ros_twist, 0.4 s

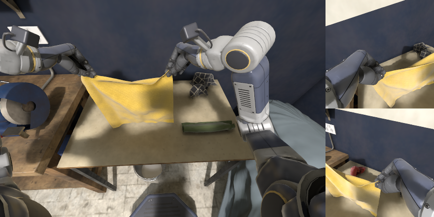R 482 -44 1149, 17 51 -84, 97 7 24, 0, tips 13 39 125, 20 49 125, 4 49 126, -13 47 121, -28 49 109. L 480 210 1152, 20 -43 -88, -97 6 -25, 0, tips 14 -43 124, 23 -47 125, 4 -48 126, -13 -47 122, -28 -49 109. Base. Head -3 50. Camera 111 -3 1402, 64 -4 -77, -5 -100 0

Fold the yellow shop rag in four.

right_twist: {linear: {x: -0.068, y: 0.004, z: -0.010}, angular: {x: 0.00, y: 0.06, z: -0.07}}
right_gripper: {position: 0.000}
right_thumb: {thumb_x: 0.000, thumb_y: 0.000, thumb_z: 0.000}
right_index: {index_x: 0.000, index_y: 0.000, index_z: 0.000}
right_middle: {middle_x: 0.000, middle_y: 0.000, middle_z: 0.000}
right_ring: {ring_x: 0.000, ring_y: 0.000, ring_z: 0.000}
right_little: {little_x: 0.000, little_y: 0.000, little_z: 0.000}
left_twist: {linear: {x: -0.070, y: 0.014, z: 0.003}, angular: {x: 0.03, y: 0.07, z: 0.07}}
left_gripper: {position: 0.000}
left_thumb: {thumb_x: 0.000, thumb_y: 0.000, thumb_z: 0.000}
left_index: {index_x: 0.000, index_y: 0.000, index_z: 0.000}
left_middle: {middle_x: 0.000, middle_y: 0.000, middle_z: 0.000}
left_ring: {ring_x: 0.000, ring_y: 0.000, ring_z: 0.000}
left_little: {little_x: 0.000, little_y: 0.000, little_z: 0.000}
cmd_vel: {linear: {x: 0.000, y: 0.000}, angular: {z: 0.000}}
head: {pan: 0.00, tilt: 0.00}
